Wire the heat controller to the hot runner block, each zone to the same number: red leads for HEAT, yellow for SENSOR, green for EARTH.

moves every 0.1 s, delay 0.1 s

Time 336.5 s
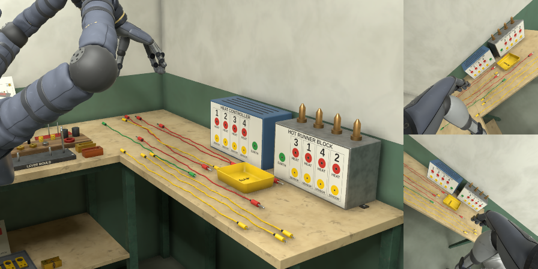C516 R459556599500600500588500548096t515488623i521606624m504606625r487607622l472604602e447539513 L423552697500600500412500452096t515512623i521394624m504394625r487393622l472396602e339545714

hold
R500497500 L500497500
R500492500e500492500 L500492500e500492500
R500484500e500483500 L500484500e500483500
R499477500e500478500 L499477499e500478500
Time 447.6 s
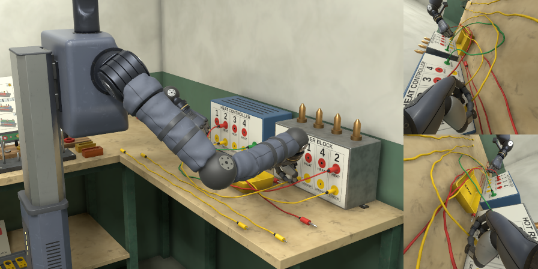C516 R571655645538590521452500588000t518538606i519552609m506545562r490543555l478542550e510612560 L500655754534590527439499579000t517461606i519449608m506457569r490459561l478460555e398618735

L500500500i503514490m500500497r500499498
Lt502485491m500500497r500499498l500499498
Lt502484490i503515489r500499498l500499498
L500500500m500499498r499499498
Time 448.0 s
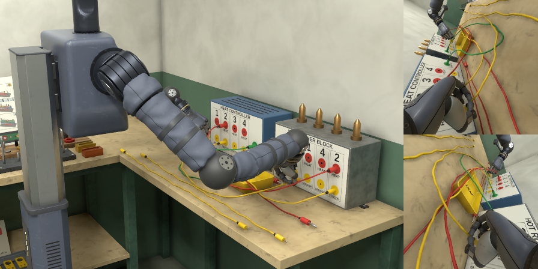C516 R571656645538590521452500588000t518538606i519552609m506546562r489543555l478542551e510612562 L500655754535590526440500580000t517461606i519449608m507456565r490458558l478459553e399618735

hold
R501500500 L501500500500502500500r500499499l500500499
R502500501 L503500501500504501500t502484490
R505500503500499501500 L505501503499506501500m500500499r500500499
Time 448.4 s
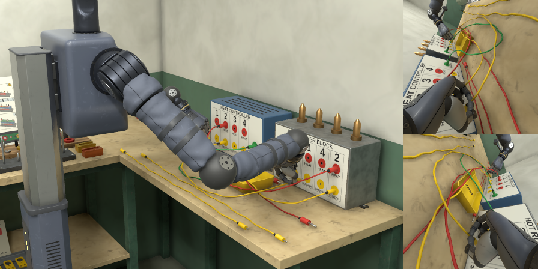C516 R571656645538590521452500588000t518538606i519552609m506546562r489543555l478542551e510612562 L501655754536590526442500581000t518461606i520449608m507455563r490457556l478458551e399618735

R508501504500498501500 L507502505499508501500
R509501505 L508502506499507501500
R507501505 L507501505500504501500
R507499505 L506500504500502501500
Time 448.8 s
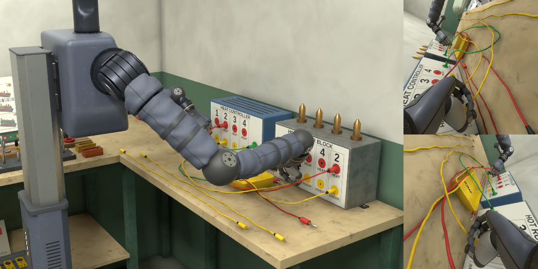C516 R574656647537590522450500587000t518538606i519552609m506546562r489543555l478542551e512611565 L504656756537591521450500586000t518461606i520449608m507455562r490457556l478458551e405616736

R506499504 L506499503
R505500503 L505499503
R504500502 L504500503
R503500502500500500500t503519488i504482486 Lt502483489i503516487
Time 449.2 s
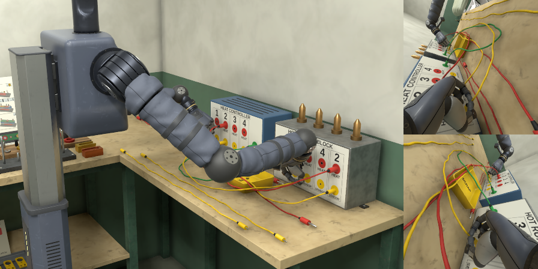C516 R576656648537590522450500587000t518538606i519552609m506546562r489543555l478542551e514610568 L506656757536591521451500587000t518461606i520449608m507455562r490457556l478458551e409615737

R503500502t503522485i505479483 L503500502t503480486i504519484
Rt504524482i506477480 Lt504477483i505521481
Rt504526479i506475477 Li505521482
Rt505529476i507473474 Lt503480487i504519485m500500501r500500501l501500501
R503500501t505530475i507473472 L503500503t503482489i504517487m500500502r500501502
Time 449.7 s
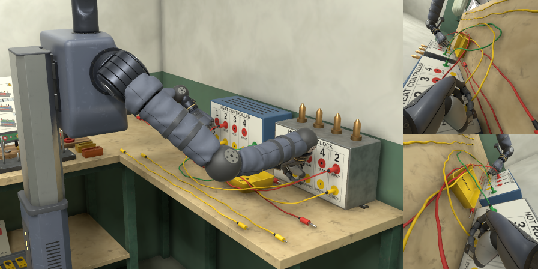C516 R577656649537590521450500587000t518539606i519552608m506546562r489543555l478542551e514610569 L506656757536591521451500587000t518461606i519449608m507455562r490457556l478458551e410614737

R505500503 L506500505t502485491i503514490m500500503r500501502l501501502
R508500506 L509501506501500499500t501488493i502512492m500501503r500501502l501501502
R512501508500500499500 L512500508t501491495i502509494m500501503r500501502l500501502
R515501510t505528476i507471473 L514500511t501494497i501506496m500501503r500501503l500501502
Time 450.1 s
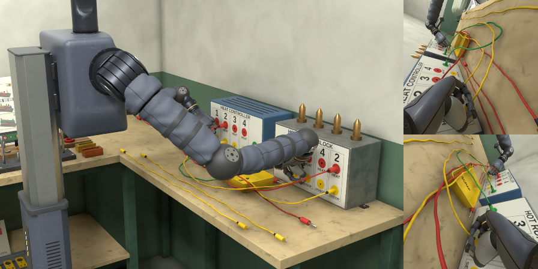C516 R578656650537590521450500587000t518540605i519553608m506546562r489543555l478542551e515609572 L508656758537591521451499587000t518461606i520449608m507456566r490458559l479459553e412614737

R515501510501500499500 L515501511500499498500t500496498i500505497m500500503l500501502
Rt504526480i506473477 L513500510501499498500
R511499508t504524482i506474480m500499501r500500501 L511500508t501494498i501506497m500500502r500500502l501500502
R508499506t503522485i505476483l501499501 L508500506t501493498
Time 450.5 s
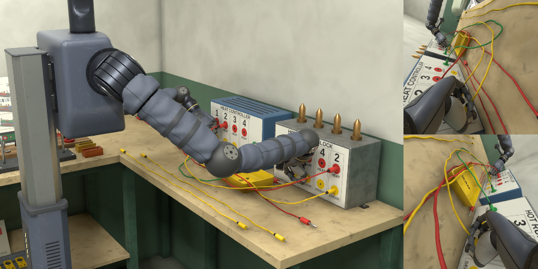C516 R578656650537590522449500586000t518540605i519553607m506545562r489543555l478542551e516609574 L508656758538590522452499587000t517462605i519449607m507456569r490459561l478460555e413614737

R504499503t503519487i505479485m500499502r500499502 L504499504i502507497r500500501
R503499502t502517489i504481487l501499501 L502499503t501492497i502508496
Rt502515491i503484489m500500502r500499502l501500502 Lt500491496
Rt502512494i503486492m500500502l501500502 Ll500500499
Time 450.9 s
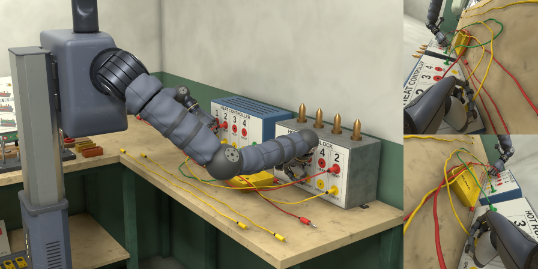C516 R578656650538590522450500586000t518539606i519552608m506544564r490542558l478541552e515610571 L508656759538590522451499587000t518461606i521449608m507457570r490459563l479460557e411614737

R504499503t501510495i502489494m500500503r500500502l501499502 Lt502490495i502510494r500500499
Ri502488493 Li502510493
R504499502t501509495i502490494m500500502r500500502l501500501 L503499502t502491495i502508494
R503499501t500503498i500499497m500499503r500500502l500500502 L502500502t501498498i500500497m500500502r500500502l500500502
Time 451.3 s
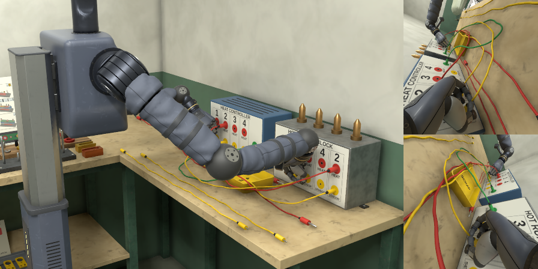C516 R578656650538590522450500586000t518538606i519552608m506544568r490542560l479540554e515610571 L508656758538590522451499587000t517461606i520449608m507457570r490459562l479460556e411614737

Rt500496500i499508499m500499504r500501503l500499504 L501499501t501505501i499491499m500500504r500501503l501501503
R502499500t500493502i499511500m500499504r500500502l500499504 Lt501508501i499489500m500500502r500501503
R499498500t500492502i499510500m500499503r500500502 L499498500t500508501i498490500m499500502r500500502l500500502
R497497498t499495500i499505500m500500502r500500502l500500502 L497497499i499495501r500500502
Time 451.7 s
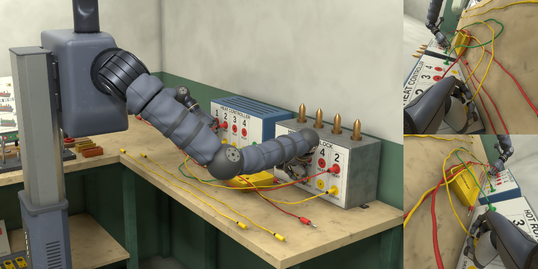C516 R579656650538590522450500587004t518533607i518561608m506543572r490542563l479539558e515610571 L508656759538590522451499587004t518467607i518440607m507457573r490460565l479461559e411614737

R495492498t500499499m500501502r500500502 L494493499500498500500t500501500r500500501
R492485498500502500500i500499500r500499501 L491489499500496500500
R488476499500504499500 L487487501500493500500i500501500
R484469500500505499500r500499501 L484486504500489500500
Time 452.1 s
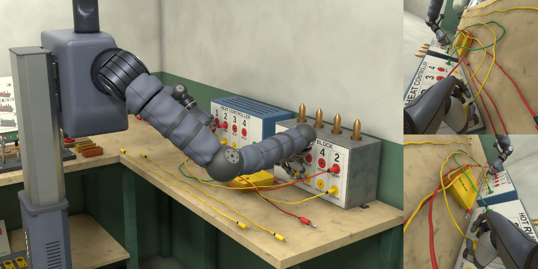C516 R576650649539590521452500588008t518531606i518563607m506543574r490541565l478539560e514610566 L505652759537590524446499584008t518469607i518436608m506457574r490460566l478461560e405614738

R479467507501508500500r500499501 L482487508501485500500
R476471516502511500500 L483489511501482499500
R472480528502514499500 L485494514501481499500
R470488540501517498500 L487498516501480500500
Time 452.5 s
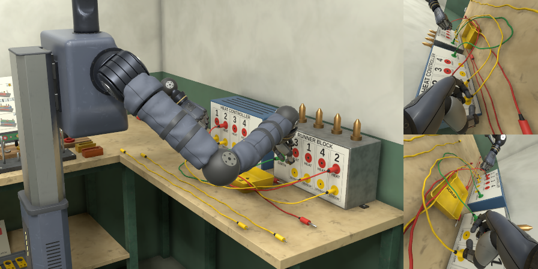C516 R567638654542589517464499593007t518531606i518563608m506543574r490540566l478539560e513610562 L498647762531589533429499570008t518469607i518437608m506457574r490460566l478461560e397615738

R469494548502519498500 L489500517501480500500e488506493
R468496551503520499500 L489500518501480500500
R468498551503521499500e481522550 L489500517502481500500
R468498551502521498500e477520556 L489500517502481499500
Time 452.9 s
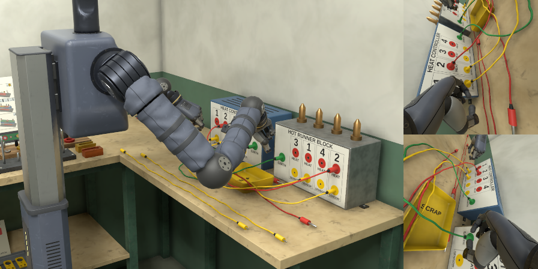C516 R553636674547588507491496600007t518531606i518563608m506543574r490540566l478539560e508617574 L492647770520589542411498546007t518469607i518437608m506457574r490460566l478461560e391617736

R468498552502521498500e483510555 L489501517501480499500
R469498552502521498500e494496551 L490500518501480500500
R471498551502521497500e492492553 L490500518502480500500
R471500550502520497500e482492558 L490499518502480500500
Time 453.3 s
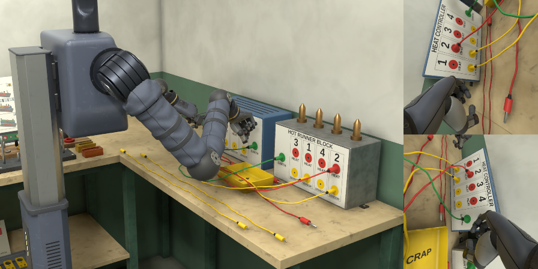C516 R540635695550586495522493597007t518531606i518563608m506544574r490540566l478539560e502621597 L487647778507588547402498518007t518469607i518437608m506457574r490460566l478461560e390619732

R473503548502519498500e483488555 L489499518502481500500
R478509543502519498500e489481548 L489500518501481500500
R486517533502516498500e494480537 L490501518501480500500
R493527522502512499500e497483525 L491502517502480500500
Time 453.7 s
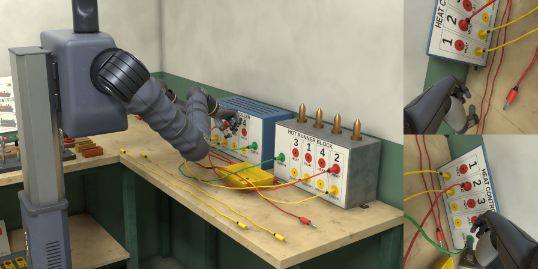C516 R529637715550585482548490587007t518531606i518563608m506544574r490540566l478539560e495615621 L482647786493587549401498489007t518469607i518437608m506457574r490460566l478461560e392622729

R499533511502508500500e501487515 L491505517502481500500
R502534504501505500500e504491507 L490509517502481500500
R502530500e505494503 L490513516501482500500
R501524499e505495500 L492515514501485500500
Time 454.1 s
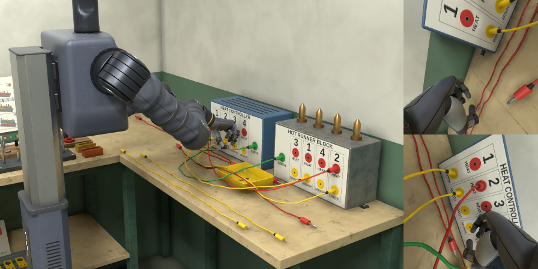C516 R528651719548585478558488581007t518531606i518563608m506544574r490540566l478539560e495609629 L477650794479586547408499461007t518469607i518437608m506457574r490460566l478461560e396625725

R501514499e505495500 L494512511501489500500
R500507499e505496500 L496509507501492500500
Re504497500 L497505504501495500500
hold
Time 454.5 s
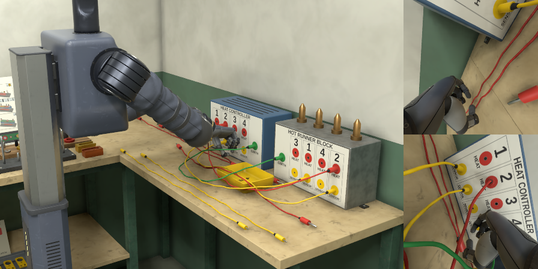C516 R528657719548585478557488581007t518531606i518563608m506544574r490540566l478539560e497606629 L474655798472586543416500446007t518469607i518437608m506457574r490460566l478461560e401627723

L500500500
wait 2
R500503500
R500507500500499500500e502497501
R500512500e503495501
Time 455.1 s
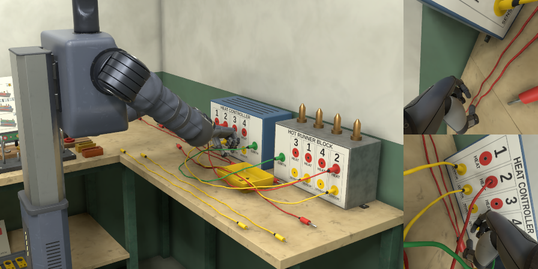C516 R528657719548585478557488581007t518531606i518563608m506544574r490540566l478539560e497606629 L474655798472586544416500446007t518469607i518437608m506457574r490460566l478461560e401627723

R502515500501498500500e504495502
R501516501e501496502
R501514500500499500500e499498503
R500509500
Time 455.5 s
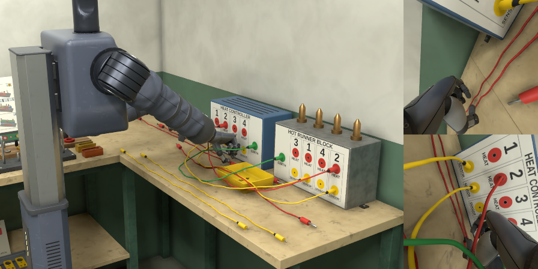C516 R529663719549585480556487582007t518531606i518563608m506544574r490540566l478539560e498604630 L474655798472586544416500446007t518469607i518437608m506457574r490460566l478461560e401626723

R500505500
hold
hold
hold
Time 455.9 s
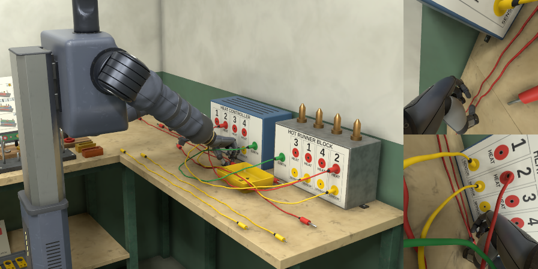C516 R529666719549585480555488582007t518531606i518563608m506544574r490540566l478539560e498605631 L474655798472586544416500446007t518469607i518437608m506457574r490460566l478461560e401627723

Rt500505500i501495500
hold
hold
Ri500495500
Rt500501500
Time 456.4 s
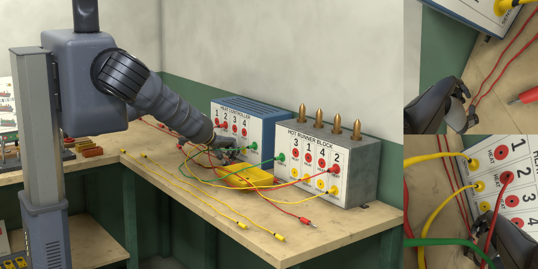C516 R529666719549585480555488582001t518535606i519558608m506544574r490540566l478539560e498605631 L474655798472586544416500446007t518469607i518437608m506457574r490460566l478461560e401627723

Rt500501500i500495500
Rt500498500i501495500
Ri501495500
Rt500504497i501496497
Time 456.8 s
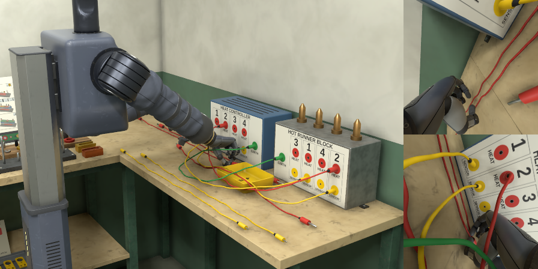C516 R529666719549585480555488582000t518535607i519554608m507544574r490540566l478539560e498605631 L474655798472586544416500446007t518469607i518437608m506457574r490460566l478461560e401627723

Rt501515492i502489492m500500497r500500497l501500498
Rt502519490i503487490
Rm500500497r500500497l501500497
Ri503486490m500500497r500500497
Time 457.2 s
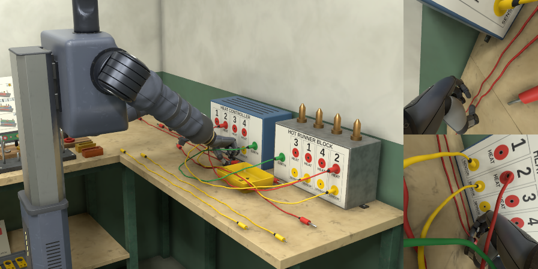C516 R529666719549585480555488582000t518537606i519552607m507544572r490540564l479539558e498605631 L474655798472586544416500446007t518469607i518437608m506457574r490460566l478461560e401627723

Rt502517490i503485490m500500497l501500497
Rt502518489i503484489m500500497r500500497
Ri504484488m500500497l500500498
Rt503519488i504483487m500500497r500501497l500500498
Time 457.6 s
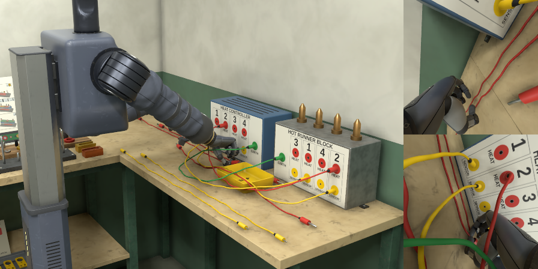C516 R529666719549585480555488582000t518538606i519552608m507544568r490540561l479539555e498605631 L474655798472586544416500446007t518469607i518437608m506457574r490460566l478461560e401627723

R500499500m500500497l500500498
R499496501t503520487m500500497r500501498l500501498
R498492502i504482486m500501498r500501498
R497487503t503521486m500501498l500501499
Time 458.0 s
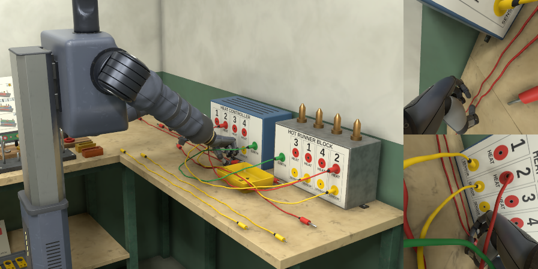C516 R528665720549585480555488582000t517538606i519552608m507544564r490541558l479540552e498604631 L474655798472586544416500446007t518469607i518437608m506457574r490460566l478461560e401627723

R496481505i504481485r500501499l500501499
R495476506t503522485i504480484r499501499
R495472506i505480484l500501499
R496470504t504523484i505479483r500501499e509488503
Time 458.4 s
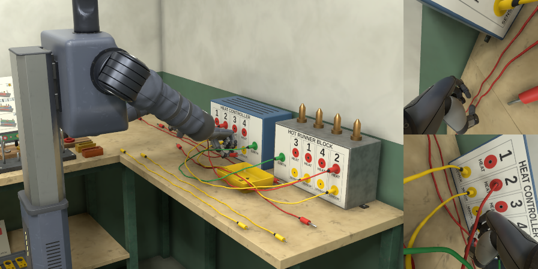C516 R527658721549585480555488582000t518538606i519552608m507545563r490542556l478541551e499602632 L474655798472586544416500446007t518469607i518437608m506457574r490460566l478461560e401627723

R497468502t503521486i504481485e514481503
R498467498499501501500t503517489i504484488e515479502
R498466494497503503500t502514492i503487491e513479502
R498466487494506506500t501511494i502489493m500500501r500500501l501500501e514475503
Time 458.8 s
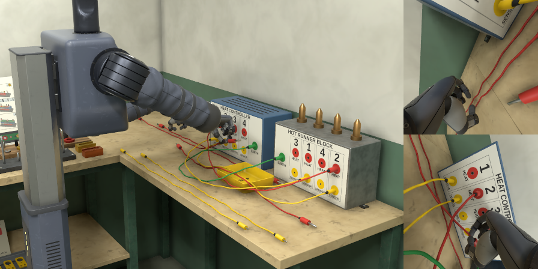C516 R525644722548585480556488582000t517538606i519552608m507545562r490543555l478542551e504595633 L474655798472586544416500446007t518469607i518437608m506457574r490460566l478461560e401627723

R498466479491508509500m500500502e516472501
R500470469491506510500t502512493r500499502l501499502e520478491
R503476460492501510500t501513493i502488492m500499502r500499502e525488476
R509485452494493510500t501514492m500499502l500499502e531498457
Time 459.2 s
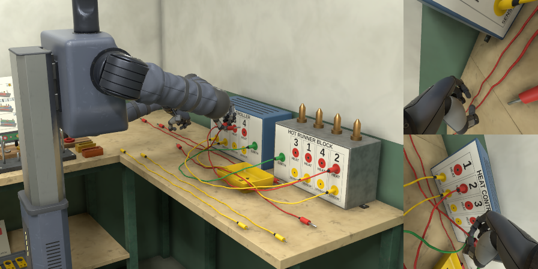C516 R524629711535587466563505577000t518538607i520552608m507545564r490542557l479541552e514584628 L474655798472586543416500446007t518469607i518437608m506457574r490460566l478461560e401626723

R514493446498484508500t502514492i503487491m500500502r500500502e535503438
R517499442502478507500t502515491m500500502e533505421 L500499499
R518502440504474506500i503486490e526503411
R518504440505472506500t502516490e516500407
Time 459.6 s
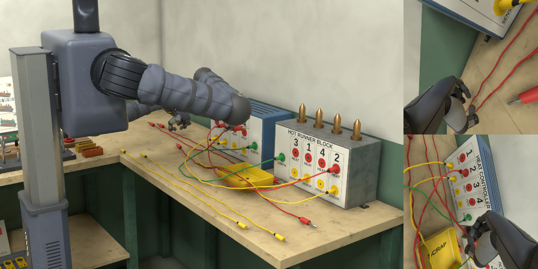C516 R530626692533590471545512588000t517538607i519552608m507544566r490542559l478540554e525585607 L474655798472586543416500446007t518469607i518437608m506457574r490460566l478461560e401627723

R518504440505472506500i503485489e506495407
R518504440505473505500t502517490e497489411
R519505441505474503500t502517489i503484488e489485418
R518508443505477501500t502518488e483483427
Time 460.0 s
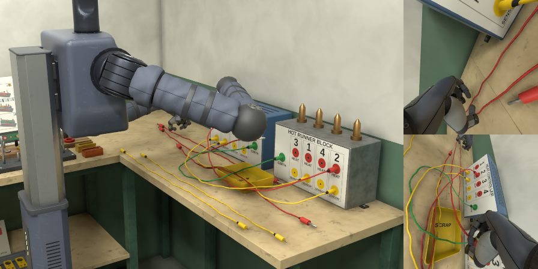C516 R538628667534594491505508600000t518538607i520552608m507544567r490542560l478540554e529583568 L474655798472586544416500446007t518469607i518437608m506457574r490460566l478461560e401627723

R516512444505480498500i504483487
R514515447505483496500t502517489i503484488
R512516452505487494500t502516491i503485490m500500499
R511515460504491493500t502516490i503485489m500500498r499500499l500500499
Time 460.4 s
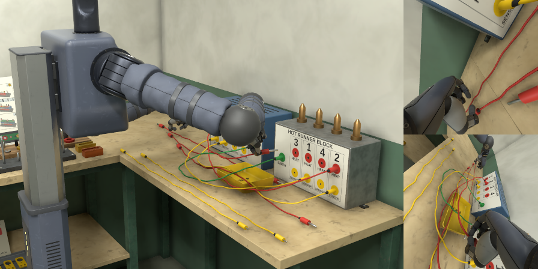C516 R545632644536593509475501597000t517538607i519552608m507544567r490542560l478540554e521577540 L474655798472586544416500446007t518469607i518437608m506457574r490460566l478461560e401627723

R507512471503493494500m500500497r499501498l500501498
R504507482502495496500r500501497
R502504492m500501498l500501498
hold
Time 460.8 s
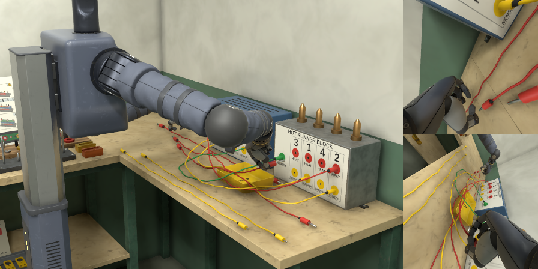C516 R548637631543589518464498593000t518538607i519552608m507544564r490543558l478541552e514573528 L474655798472586544416500446007t518469607i518437608m506457574r490460566l478461560e401627723

hold
Rm500500499
hold
hold
L500502497500501500500
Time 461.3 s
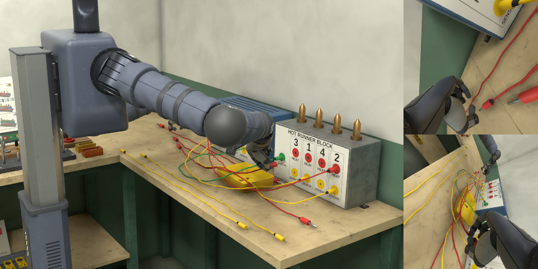C516 R549637630543589518464498593000t518538607i519552608m507545563r490543556l478542551e514573528 L474655798472586544416500446007t518469607i518437608m506457574r490460566l478461560e401627723

L500504493500503500500
L501507488500505500500
Rr499501499 L501510486500506500500
L501514485500507500500
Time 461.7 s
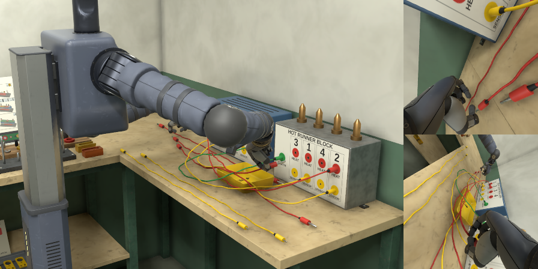C516 R549637630543589518464498593000t518538607i519552608m507545563r490543556l478542551e514573528 L474657794474586545413500451007t518469607i518437608m506457574r490460566l478461560e399627722

L501516486500506500500
L500516491500504500500
L500514496
L500509498500501500500
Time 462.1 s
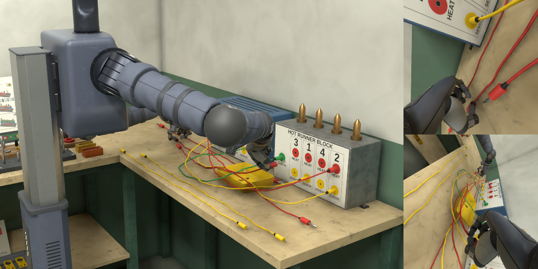C516 R549637630543589518464498593000t518538607i519552608m507545563r489544556l478542551e514573528 L475664790478585547410500457007t518469607i518437608m506457574r490460566l478461560e395629719

L501505499
L500502500
hold
hold
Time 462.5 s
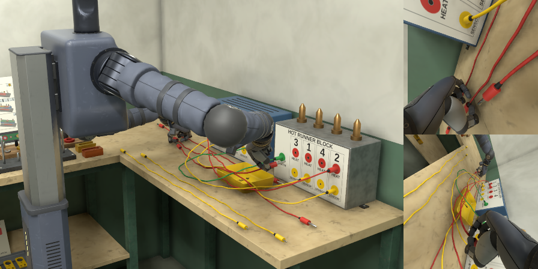C516 R549637630543589518464498593000t518538607i519552608m507545563r489544556l478542551e514573528 L475666789478585547409500458007t518469607i518437608m506457574r490460566l478461560e395629718

R501500500 Lt500495500i501505500
R502500501
R504499503500501500500 Li501506500
R505499504 Li500506500
R507499504499501500500 Li500506500
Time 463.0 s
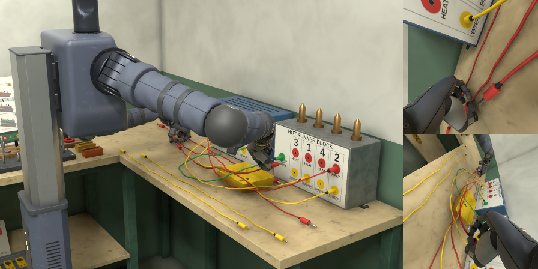C516 R550637631543589518465498594000t518538607i519552608m507545563r489544556l478542551e514574529 L475666789478585547409500458000t518465607i519442608m506457574r490460566l478461560e395629718

R508499505498500500500 Lt500499499i501506499
R509499506497499500500 Lt500497500i501506499
R509499506497498500500 L500498500i501505498
R509499506497497500500 L500493499500501500500t500495497i501506496
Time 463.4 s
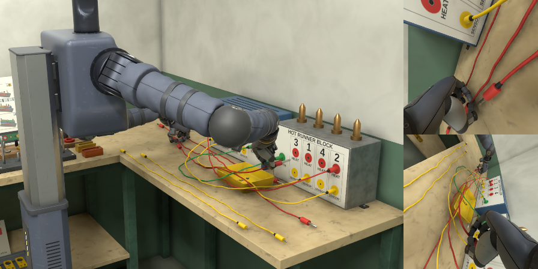C516 R553637633543589515464502593000t518538607i519552608m507545563r489544556l478542551e516575532 L475666789478585547409500458000t518464607i519447609m506457574r490460566l478461560e395629718

R509499506496497500500 L501486498500502500500t501483490i503516488m500500498r500500497l501500498
R509499506496497500500 L502477495500505500500t503475481i505524479m501500497
R509499506497497500500 L504468492499509500500t504473479i506525476m501500497r500500497l501500497
R509499506498497500500 L505462488499513501500t503477483i505522481m500500497r500500497
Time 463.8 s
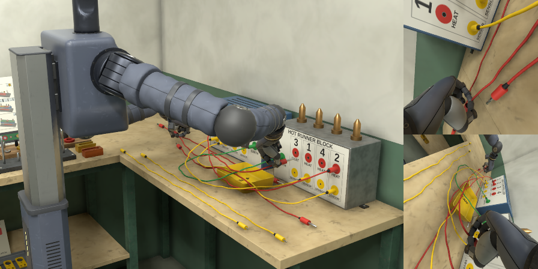C516 R557637636542590512460506591000t518538607i519552608m507545563r489544556l478542551e519576537 L476658788481585548407500463000t519461605i520450607m506457571r490460564l479461558e393628720

R509499506498497500500 L506461485499516501500t502480487i504519485m500500497r500500497l501500497
R509500506499496500500 L506466480498519500500t502482489i504517487m500500497r500500497
R509500506499497500500 L505473477498522500500t501485491i503515489m500500497r500500497l500500498
R508500506499497500500 L505481474498525501500t501487493i503513491m500499498r500499499l500499499
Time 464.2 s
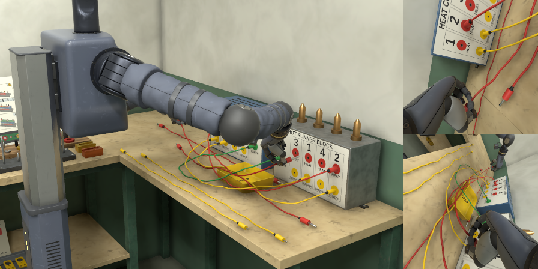C516 R561637639541590512455508589000t518538607i519552608m507545563r489544556l478542551e522577542 L479643781493586550401499488000t518461606i519450608m507457568r490460560l480461555e389623727

R508500506500497501500 L505486472498526501500t500490495i502510493m500499500r499498500
R508500505501497501500 L506491473497527500500t500493497i501508495m500500501r499499501l500499501e490488512
R508500504501497500500e504499507 L509494474497528500500t500496498i501505496m500500503r500500502l500500502
R507501503501496500500 L512496476497528500500r500500502
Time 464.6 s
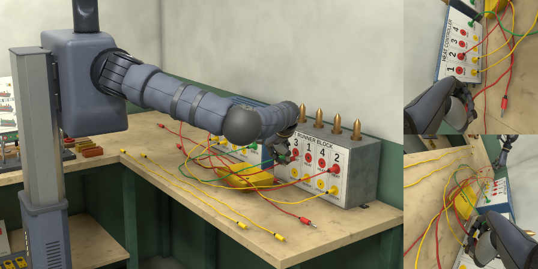C516 R565637641540591514451508587000t518538607i519552608m507545563r489544556l478542551e524578546 L483637767514588546405498532000t519462607i520450609m507456568r490459560l479460555e382616734

R506501503502496500500 L515498478498527501500m500500503r500500502l500501502
R504501502503497501500 L517500480498527501500
R504501502504497501500 L518502481497527501500r500500501
R503501501504497501500 L518502482497525500500r500500501
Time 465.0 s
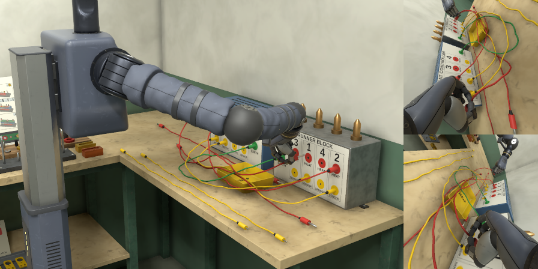C516 R567637643538591519447504584000t518538607i519552608m507545563r489544556l478542551e525579548 L490637759528589537423498563000t518462606i519449609m507457570r490459562l478461557e385613738

R503501501503497500500 L518502484498523500500
R502501501502497500500 L514501489499518500500
L510501492499513500500
R500500501501499500500 L506501496499507500500
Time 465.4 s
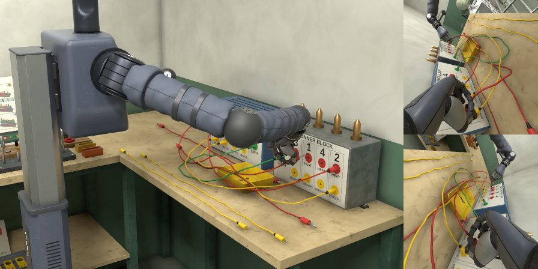C516 R568638643536590525443501582000t518538607i519552608m507545563r489544556l478542551e524580548 L497637753537590524445500584000t518462606i519449609m507456570r490459563l478461557e395611741

hold
hold
hold
R502501501498498502500 L501500500500504500500r500500499
R504503502496495504500 L502501501500509501500
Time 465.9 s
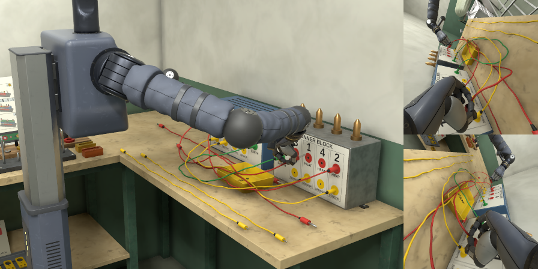C516 R568638644536590525442500582000t518538607i519552608m507545563r489544556l478542551e524581549 L498638752538590522449500586000t518462606i519449609m507456570r490459563l478461557e398611741

R506504504495493506500 L505501502500514501500
R507504506494493506500 L506502503499518501500
R508502506495495504500 L507501504499515501500
R507501505498497502500 L507501504500510501500
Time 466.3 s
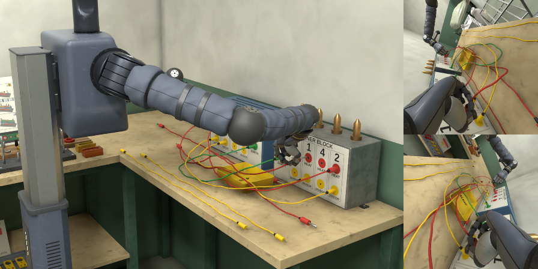C516 R570639645527594522435501576000t518538607i519552608m507545563r489544556l478542551e527581557 L500638752540590514467500594000t518462606i519449609m507456570r490459562l478461557e404609743

R505498504 L506500503
R504496503 L506499503500502500500
R504496501 L505499504
R503498501499500500500 L506500504
